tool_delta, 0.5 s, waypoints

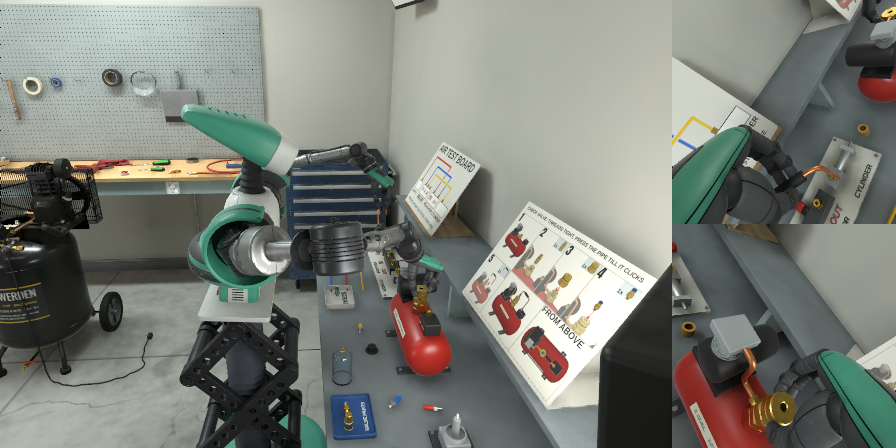R 239 610 1046, -1 100 -1, 84 1 54, 29, tips 14 24 124, 24 68 125, 6 69 125, -10 42 56, -22 42 51. L 170 516 1483, 1 100 0, -89 1 45, 8, tips 16 -35 124, 24 -58 125, 6 -58 125, -10 -43 56, -22 -42 51. Base. Camera 818, 0 37 93, 100 0 0

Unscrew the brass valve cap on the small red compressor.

R499500501499501465503t500498500i500502500m500502500r500500500l500500500 L500500500500500500492t501488496i498507498m499505498r500500500l501501500 B500500500
